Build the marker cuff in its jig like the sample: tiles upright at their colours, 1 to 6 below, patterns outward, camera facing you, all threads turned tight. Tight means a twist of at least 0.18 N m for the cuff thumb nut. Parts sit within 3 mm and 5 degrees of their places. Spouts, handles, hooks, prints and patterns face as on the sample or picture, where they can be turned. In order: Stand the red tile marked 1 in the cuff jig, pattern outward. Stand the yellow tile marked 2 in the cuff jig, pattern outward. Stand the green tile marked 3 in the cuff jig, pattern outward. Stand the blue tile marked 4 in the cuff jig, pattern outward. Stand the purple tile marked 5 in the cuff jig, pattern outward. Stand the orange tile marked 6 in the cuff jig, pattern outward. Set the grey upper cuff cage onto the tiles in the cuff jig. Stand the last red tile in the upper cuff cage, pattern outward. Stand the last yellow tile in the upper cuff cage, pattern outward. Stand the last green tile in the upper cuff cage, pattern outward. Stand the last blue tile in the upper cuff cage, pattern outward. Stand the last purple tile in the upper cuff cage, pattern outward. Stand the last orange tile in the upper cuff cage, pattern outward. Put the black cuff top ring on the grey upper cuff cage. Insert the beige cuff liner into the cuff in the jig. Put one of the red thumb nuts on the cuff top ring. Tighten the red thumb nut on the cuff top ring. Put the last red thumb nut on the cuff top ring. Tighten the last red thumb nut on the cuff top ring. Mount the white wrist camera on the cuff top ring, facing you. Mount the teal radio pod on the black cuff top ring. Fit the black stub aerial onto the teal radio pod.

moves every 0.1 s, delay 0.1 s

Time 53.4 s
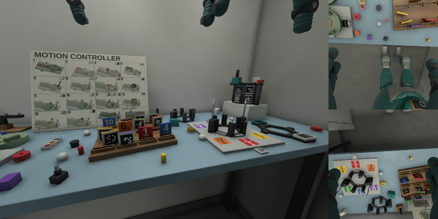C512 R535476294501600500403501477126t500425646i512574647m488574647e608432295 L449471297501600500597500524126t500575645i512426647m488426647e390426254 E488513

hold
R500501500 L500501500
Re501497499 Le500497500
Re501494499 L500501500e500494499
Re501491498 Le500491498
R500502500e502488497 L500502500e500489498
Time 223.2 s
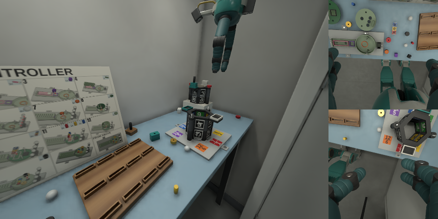C521 R530498328500600503549497587052t500465645i512535647m488534646e605444313 L418491263501600500574500568126t500575645i512426647m488426647e396431192 E458521

R466492462499481499500
R466496462499481500500e460501526
R465498461499481500500e456499524
R465499461499481499500
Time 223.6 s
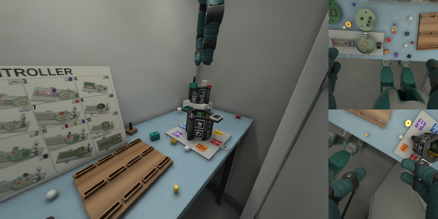C521 R515495312501600502521498598053t500465645i512535647m488534646e590445324 L418491263500600500574500568126t500575645i512426647m488426647e396431192 E458521

R466501462499481499500
R466501462499481500500
R465502462499481500500
R465502462499481500500
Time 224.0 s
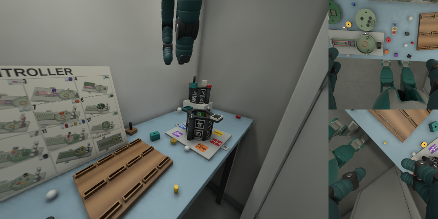C521 R499495294501600502492498600053t500465645i512535647m488534646e565445333 L418491263500600500574500568126t500575645i512426647m488426647e396431192 E458521

R466504462499481500500
R467506464499482500500
R473508470499485500500
R481509480499490500500
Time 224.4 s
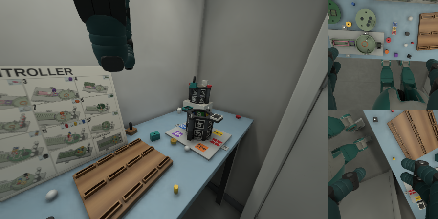C521 R485497278502600501464500593053t500465645i512535647m488534646e537446332 L418491263500600500574500568126t500575645i512426647m488426647e396431192 E458521

R490507489499494501500
R497504496
hold
hold
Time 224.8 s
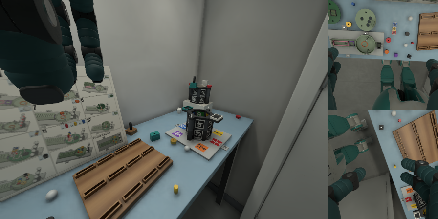C521 R481500273501600500457500590053t500465645i512535647m488534646e527448330 L418491263500600500574500568126t500575645i512426647m488426647e396431192 E458521

hold
B501498497
B503494487
B505487472
B507480458
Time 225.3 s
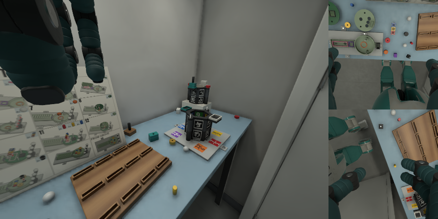C521 R481500274501600501458500591053t500465645i512535647m488534646e529448331 L419491264501600500574499567126t500575645i512426647m488426647e396431194 E458521

R501500503500500500500 B509474447
R501500502 B510470438
B511468432
B512467429
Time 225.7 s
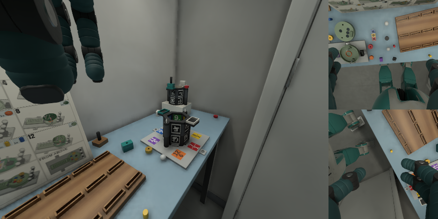C521 R487501273501600501459500591053t500465645i512535647m488534646e535450329 L424493263501600500575499566126t500575645i512426647m488426647e400433193 E458521

B512466429
B511467432
B510471439
B508476448
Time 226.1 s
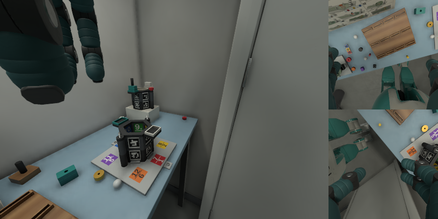C521 R486498273501600500459500591053t500465645i512535647m488534646e534446328 L423490263501600500575500566126t500575645i512426647m488426647e399429193 E458521

B506481459
B505487473
B503494487
hold
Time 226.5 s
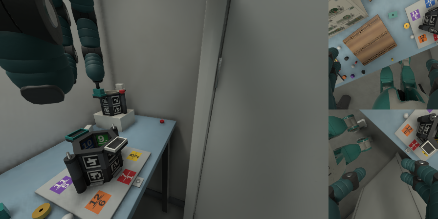C521 R485499271501600500457500590053t500465645i512535647m488534646e532447327 L423490260500600500574500567126t500575645i512426647m488426647e400430189 E458521

hold
hold
hold
hold
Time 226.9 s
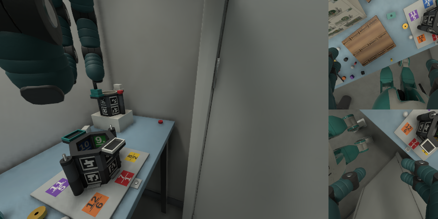C521 R485499270501600501457500590053t500465645i512535647m488534646e532447327 L422491259501600500573499568126t500575645i512426647m488426647e400430188 E458521

hold
hold
hold
E512504
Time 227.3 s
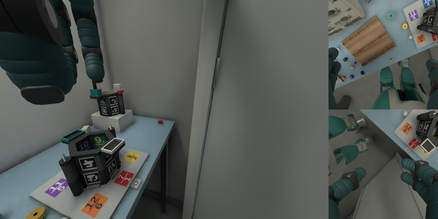C521 R485499270501600501457500590053t500465645i512535647m488534646e531447327 L422491259501600500573500568126t500575645i512426647m488426647e400430188 E458521

E538512
E569522
E590529
E592530
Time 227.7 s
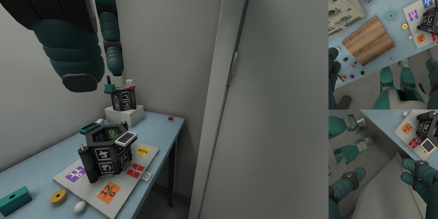C522 R489498271501600500465500594053t500465645i512535647m488534646e540446324 L426490266501600500579500561126t500575645i512426647m488426647e397430197 E466523

E572523
hold
hold
hold
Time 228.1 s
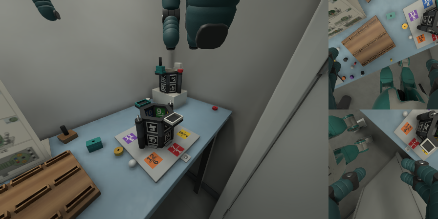C529 R507499276501600500501500600053t500465645i512535647m488534646e574447307 L446490294501600500596500529126t500575645i512426647m488426647e394430240 E485530

hold
hold
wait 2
L493496495500498500500t500492500i500508500m500508500
L484493490500495500500t500488500i500512500m500512500
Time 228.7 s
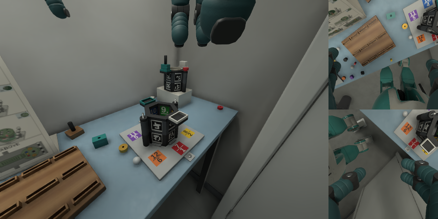C530 R508499276501600500505500600053t500465645i512535647m488534646e576447304 L448490296500600500597500525126t500575645i512426647m488426647e395430244 E486530

L472492483500492500500t500489500i500511500m500511500
L463494476500489500500t500491500i500511500m500511500
L458495473500487500500t500493500i500511500m500511500
L457496473499487500500t500494500i500511500m500511500
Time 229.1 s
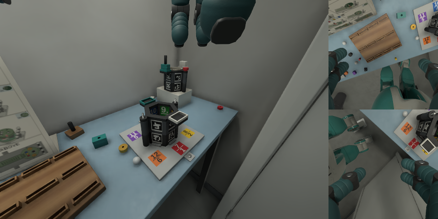C530 R508499276501600500505500600053t500465645i512535647m488534646e576447304 L437487288501600500593499536105t500562646i512440647m488440647e387430233 E486530

L457497473499487500500t500494500i500511500m500511500e480505456
L457498473500487500500t500494500i500511500m500511500e484506455
L457498473500487500500t500493500i500511500m500511500
L456499472499487501500t500492500i500504500m500504500
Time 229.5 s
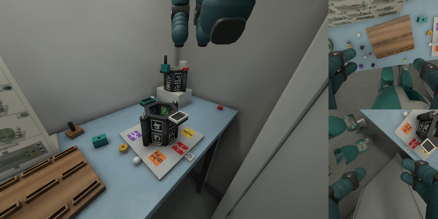C530 R508499276501600500505500600053t500465645i512535647m488534646e577447304 L418486276501600500584499554084t500554646i512453647m488453647e378433213 E486530

L456500472499487501500t500491500i500504500m500504500
L456499473500487500500t500491500
L457499473500487500500t500499499i500504499m500504499
L457499473499487501500t500487498i500513498m500513498
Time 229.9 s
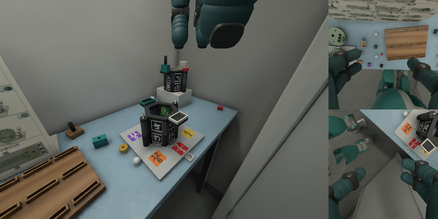C530 R508499276501600500505500600053t500465645i512535647m488534646e577447304 L398486263501600500571499570067t500544646i512460647m488460647e374439194 E486530

L456499473499487501500t500497500i500503500m500503500
L456500473500487500500t500499500i500497500m500497500
L457500473500487500500e503512473
L457500473500487501500i500496500m500496500e503512478
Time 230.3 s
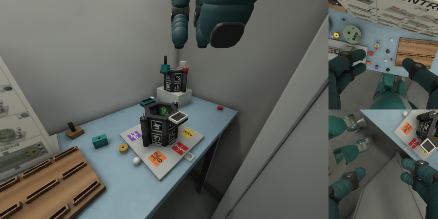C530 R505498274501600500506500600053t500465645i512535647m488534646e573446301 L375485250501600500556499583057t500539645i512465646m488465646e370443178 E486530

L457501473499487501500
L456502473499487501500
L456504473500487501500
L457505473500487500500
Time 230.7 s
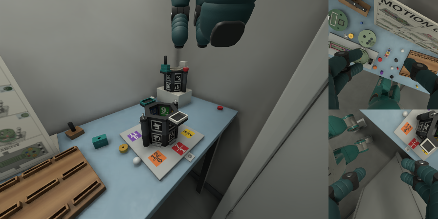C530 R508499276501600500505500600053t500465645i512535647m488534646e577447304 L360486238501600500538500593062t500540645i512461646m488461646e377448169 E486530

L457506473500487500500
L457508474500487501500e502504494
L457510474499487501500e500503499
L458512474499487501500e500501501
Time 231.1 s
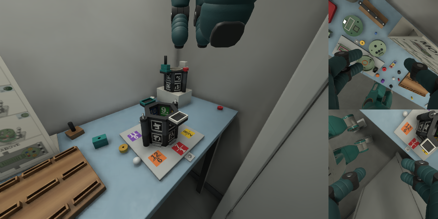C530 R508499276501600500505500600053t500465645i512535647m488534646e577447304 L341489226501600500518500598062t500540645i512461646m488461646e378449165 E486530

L459515474500487501500e499500502
L460518475500488501500
L461522476500489501500
L463527478500489500500
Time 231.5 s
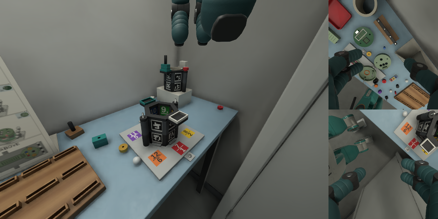C530 R508498276501600500505500600053t500465645i512535647m488534646e577446304 L322495214501600500498500600062t500540645i512461646m488461646e378449167 E486530

L466532480500490500500
L469536482500491501500
L474541484500492501500
L480545487500494500500
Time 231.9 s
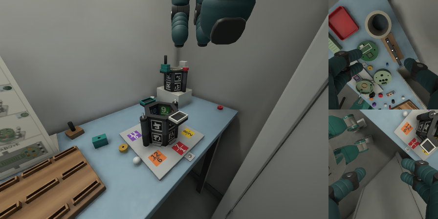C530 R508499276501600500505500600053t500465645i512535647m488534646e577447304 L307509205501600500483500599062t500540645i512461646m488461646e375448175 E486530

L486545491500496500500
L491543494500497501500
L496536497500498501500
L499525499
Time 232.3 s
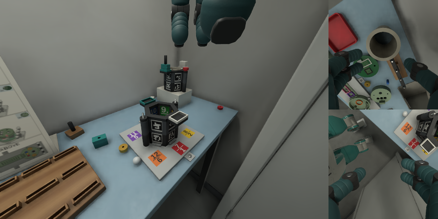C530 R508499276501600500505500600053t500465645i512535647m488534646e577447304 L300528200501600499476501597062t500540645i512461646m488461646e371451188 E486530

L500513500e497507502
L500505501e499504498
hold
L501500501
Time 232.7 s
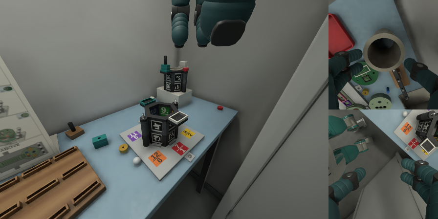C530 R505498274501600500506500600053t500465645i512535647m488534646e573446301 L295535200500600499476501597062t500540645i512461646m488461646e366454190 E486530

hold
hold
hold
L500502500
L499505500
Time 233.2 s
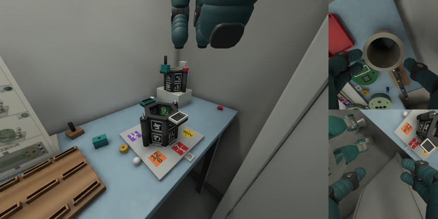C530 R505498274501600500506500600053t500465645i512535647m488534646e573446301 L295535200500600499477501597062t500540645i512461646m488461646e366454189 E486530

L499506500
L500506500
L500505500501500500500
L500505500
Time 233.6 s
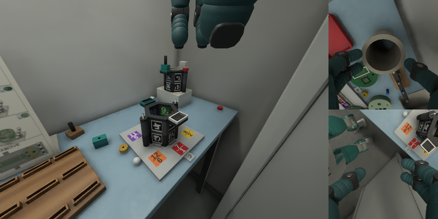C530 R505498274501600500506500600053t500465645i512535647m488534646e573446301 L295537200500600500477501597062t500540645i512461646m488461646e365455191 E486530

L500506500e499505497
L500506500
L500505499
L500504501
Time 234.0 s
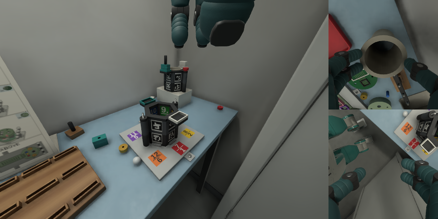C530 R508499276501600500505500600053t500465645i512535647m488534646e576447304 L300540200500600500476500597062t500540645i512461646m488461646e370458191 E486530

L500504500
L500500500
hold
Li500499501
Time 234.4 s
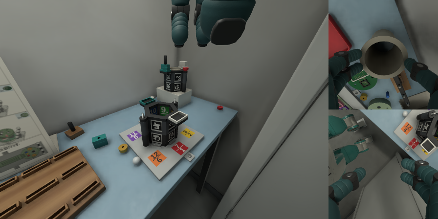C530 R508499276501600500505500600053t500465645i512535647m488534646e576447304 L299540200500600500476500597062t500541645i512461646m488461646e369458191 E486530

L500500500
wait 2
L500501500t500495500m500505500
hold
L500502500t500495500
Lt500495500m500505500
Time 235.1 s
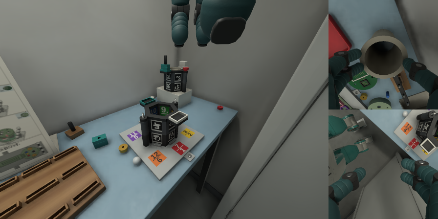C530 R508499276501600500505500600053t500465645i512535647m488534646e576447304 L300540200500600500476500597059t500538645i512460647m488463646e370458191 E486530

Lt500495500
Lt500495500m500505500
Lt500499500
Lt500497499i500502499m500502500
Lt500491498i500507499m500507499
L500502501t500484496i500512498m500512498
Lt500482496i500512498m500514498
Li500510499
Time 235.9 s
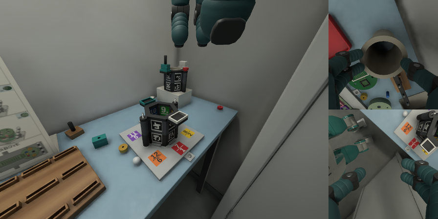C530 R508499276501600500505500600053t500465645i512535647m488534646e576447304 L299540200500600500476500597054t500535645i512463646m488464646e369458191 E486530

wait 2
L500491500
L500479500
L500463500
L502453500
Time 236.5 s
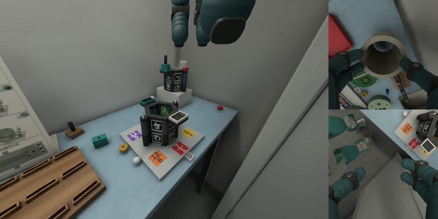C530 R508499276501600500505500600053t500465645i512535647m488534646e577447304 L300536200500600500476500597054t500534645i512463646m488463647e370455189 E486530

L508449502
L517452504500501500500
L530461505500503500500
L541472507500503500500
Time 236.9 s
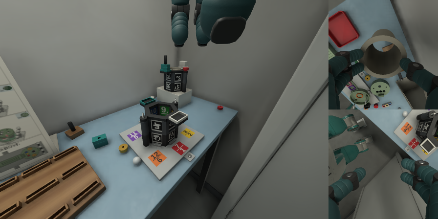C530 R508499276501600500505500600053t500465645i512535647m488534646e576447304 L304515201500600501476500597054t500534645i512463646m488463647e374447178 E486530

L547483510500504500500
L551491511500504500500e519494465
L553496512500504500500e518496470
L553498514500504499500e516496476
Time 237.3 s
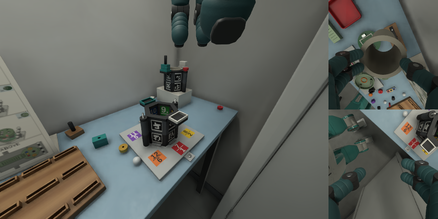C530 R508499276501600500505500600053t500465645i512535647m488534646e576447304 L323506205499600500481500598054t500534645i512463646m488463647e383442160 E486530

L552498516500504498500e513497483
L551498518500504498500e510498488
L550499521500504499500e506498493
L549499524500504499500e502498498
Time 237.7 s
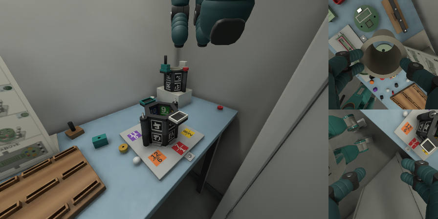C530 R508499276502600500505500600053t500465645i512535647m488534646e576447304 L346505212499600500487500599054t500534645i512463646m488463647e389440152 E486530

L547499526500504499500e497499504
L546499528500504499500e493500510
L544499530500503499500e489501515
L543500532500503498500
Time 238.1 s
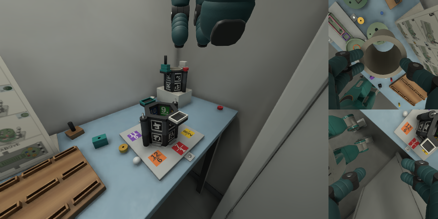C530 R508499276501600500505500600053t500465645i512535647m488534646e576447304 L367504224499600500493500600054t500534645i512463646m488463647e389440153 E486530

L543499532501503499500
L543499532500503499500
L543499532500503499500
L542499532500503499500
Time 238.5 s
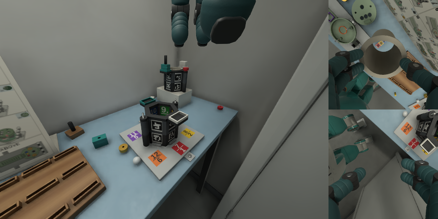C530 R508499276501600500505500600053t500465645i512535647m488534646e576447304 L386504238499600500498500600054t500534645i512463646m488463647e382440164 E486530

L542499532500503500500
L543499532500503500500
L543499532501503499500
L542498533501503499500e496506559
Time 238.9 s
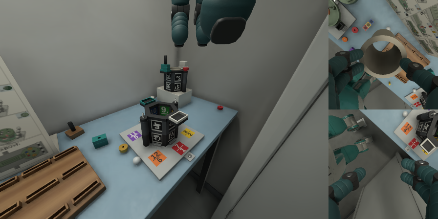C530 R508499276501600500505500600053t500465645i512535647m488534646e576447304 L405503253499600499502501600054t500534645i512463646m488463647e374443186 E486530

L542498533500503499500
L543499532500503500500
L543500532500503500500
L542498532500503499500
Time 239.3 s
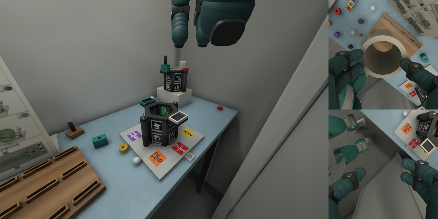C530 R508499276501600500505500600053t500465645i512535647m488534646e577447304 L424503267500600499507501600054t500534645i512463646m488463647e374446213 E486530

L543498532501503499500e522501554
L543499532501504500500e526499551
L543499532500504500500
L543499532500503500500
